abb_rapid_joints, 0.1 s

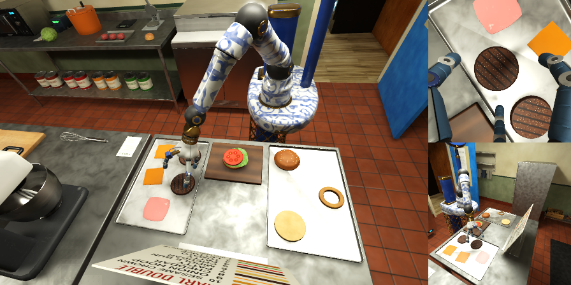R joints 28 37 -13 105 33 13 85, 517 -352 78, 37 -28 -89, -84 -50 -19, 126, tips 0 -71 147, 62 36 146, -61 36 147. Torso joints 578. Base. Camera 912 -71 755, -62 -20 -75, -19 98 -10
MoveAbsJ [27.7,36.7,-12.8,104.8,33.3,13.4,84.6], vmax, fine, tool0;
g_MoveTo 126.4;
Set_thumb [0.0,-71.5,146.5];
Set_index [61.6,35.7,146.3];
Set_middle [-61.4,35.5,146.9];
Set_torso [578.0];
Set_base [0.0,0.0,0.0];

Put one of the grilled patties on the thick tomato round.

MoveAbsJ [26.1,39.1,-15.8,101.3,35.2,16.4,89.6], vmax, fine, tool0;
g_MoveTo 126.7;
Set_thumb [0.0,-71.6,146.5];
Set_index [61.7,35.6,146.7];
Set_middle [-61.7,35.7,146.9];
Set_base [0.0,-0.1,0.0];
